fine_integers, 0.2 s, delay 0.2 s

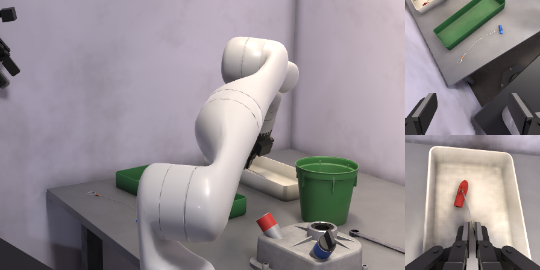R 752 204 41, 28 52 -81, 96 -23 18, 7. L 202 369 291, 49 -28 -82, -66 -74 -14, 85. Camera -448 -907 488, 67 71 -23, 73 -69 1
75246,20354,4127,-21429,-17842,-8389,701,20198,36916,29149,27099,-10905,9046,8540

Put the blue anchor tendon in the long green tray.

75298,20376,4177,-21437,-17832,-8388,2200,20199,36912,29148,27097,-10903,9047,8540
